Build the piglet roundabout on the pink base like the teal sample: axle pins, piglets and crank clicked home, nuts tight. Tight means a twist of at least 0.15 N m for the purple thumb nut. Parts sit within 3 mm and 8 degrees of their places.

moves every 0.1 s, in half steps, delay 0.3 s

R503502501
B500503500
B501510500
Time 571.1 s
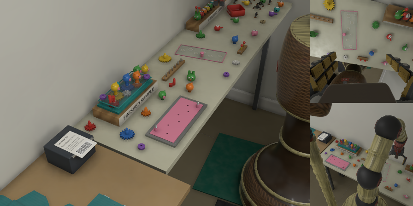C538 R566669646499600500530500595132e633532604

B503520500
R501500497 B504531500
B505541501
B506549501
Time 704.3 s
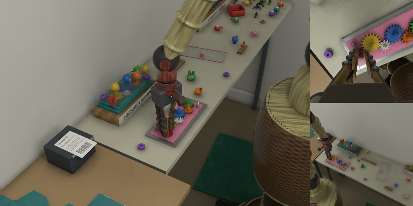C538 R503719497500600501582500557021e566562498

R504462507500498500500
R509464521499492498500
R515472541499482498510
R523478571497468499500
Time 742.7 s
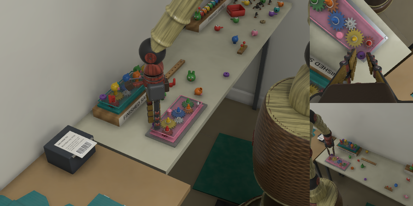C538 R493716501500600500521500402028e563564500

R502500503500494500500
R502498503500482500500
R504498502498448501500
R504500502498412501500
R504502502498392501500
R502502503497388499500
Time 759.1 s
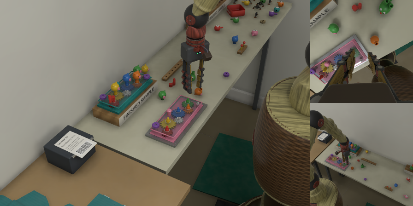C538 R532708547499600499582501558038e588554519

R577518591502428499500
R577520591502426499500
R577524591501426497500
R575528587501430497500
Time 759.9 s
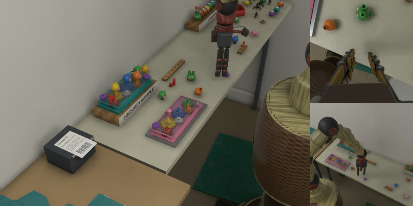C538 R563715582499600499495501600038e598559540

hold
R502504503
hold
hold
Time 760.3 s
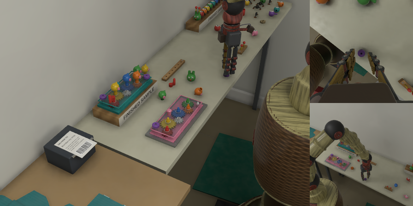C538 R567719588500600500478500597038e599562545

hold
R501504502
R501506502
hold
hold
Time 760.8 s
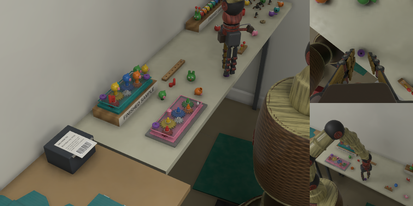C538 R568719588501600500478500598038e598562545

R502502503
hold
R502506503
R504516502
R504522502
R503524501499500503500
R501516502
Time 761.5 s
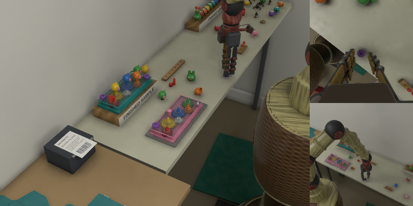C538 R567720588501600500478500598038e598563546

hold
R502504503
R504504502500500500478
hold
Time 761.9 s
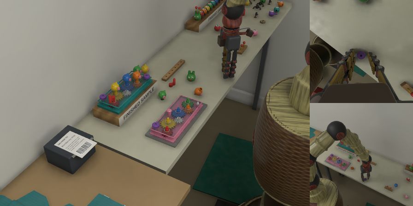C538 R568723588500600500478500598038e597565548

hold
hold
hold
hold
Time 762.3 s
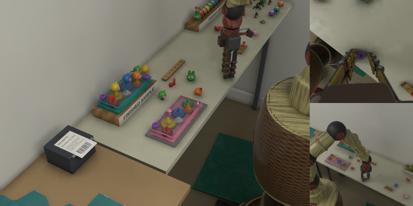C538 R568723588500600500478500598038e597565548

hold
hold
hold
hold
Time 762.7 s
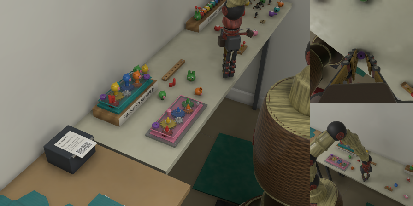C538 R568723588500600500478500598024e597565548

R501502502500500500490
hold
hold
hold
hold
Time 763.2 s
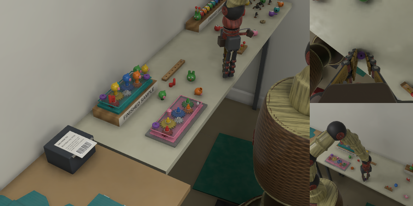C538 R568723588500600501478499598023e597565548

hold
R504498502
R503492501497498499500
R496476491498488501500
R486462476500474500500
R472454451500454500500
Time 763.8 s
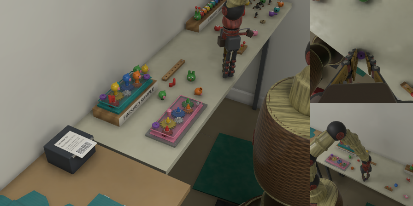C538 R568723588500600501478499598023e598564547

R461458430498436501500
R454468420498426501500
R454478420497424499500
R454484420496422501500
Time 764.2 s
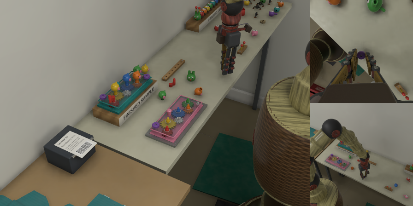C538 R563715580500600501456499590023e598557536

R456486419497422502500
R455488417497422502500
R455492417497422502500
R453496418496422501500
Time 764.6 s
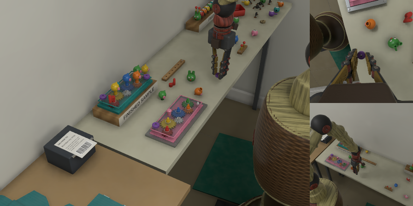C538 R553709563501600501416500554023e596553525

R453498418497424502500
R454500420497424502500
R457504425497428502500
R467508440496442501500
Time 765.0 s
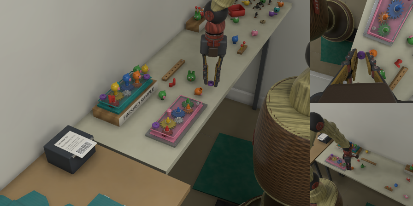C538 R543707546501600501400501502023e594551516

R478514459496460501500
R490514481497480502500
R498512497
R502508503498498501500
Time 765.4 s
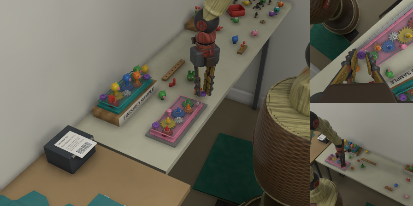C538 R535708531501600501409501458023e590551511

hold
R502504503
hold
hold
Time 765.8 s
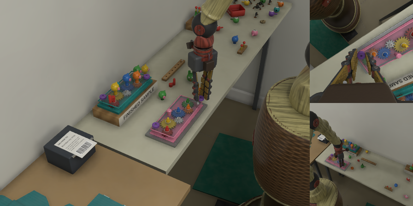C538 R534710530500600500412500453023e589552511

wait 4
R503500505
hold
hold
hold
R499506513
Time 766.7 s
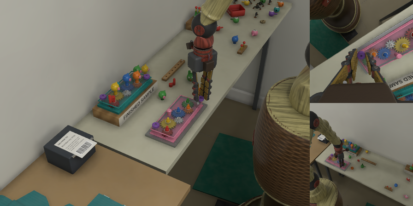C538 R534710530500600500412500453023e589552511

R493510522
R493518522
R496522515
R501520509
R503512505
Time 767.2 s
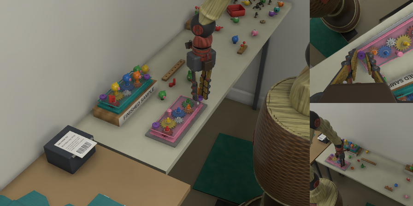C538 R532712533500600499412500453023e587554513

R504510502
R504510502
R504508502
hold
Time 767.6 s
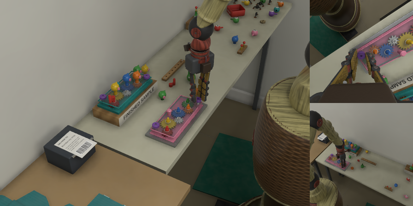C538 R532714533500600500412500453023e585555515

hold
R502502503
hold
R502504503500502500500
R504506502500506500500
